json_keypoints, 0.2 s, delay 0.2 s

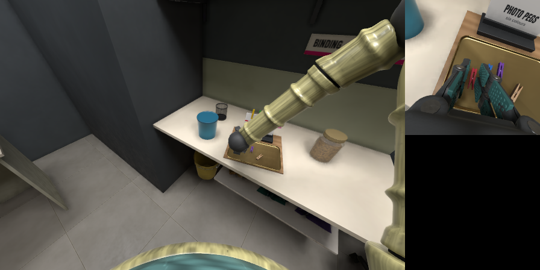R 725 -150 65, 66 -18 -73, -27 -96 0, 20. Camera 135 6 622, 77 6 -64, 8 -100 0
{"arm": {"points": [646.5, -127.7, 152.3, 730.8, -130.5, 64.6, 719.9, -169.1, 64.6]}}

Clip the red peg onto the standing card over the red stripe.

{"arm": {"points": [647.1, -129.4, 150.6, 731.3, -132.1, 62.9, 720.5, -170.7, 62.8]}}
